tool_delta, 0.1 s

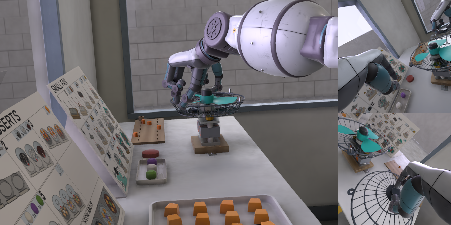R 120 266 1589, 0 100 0, -89 0 -45, 10, tips 24 35 133, 26 76 136, 9 56 79. L 17 203 1150, -24 94 25, 64 35 -69, 0, tips 21 -44 153, 24 -72 155, 8 -54 93. Base. Camera 386, -1 20 98, 100 5 0

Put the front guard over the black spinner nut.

R497499453500500500490t501511495i502488494m500500500 L500500500t500500500m500500500 B500500500
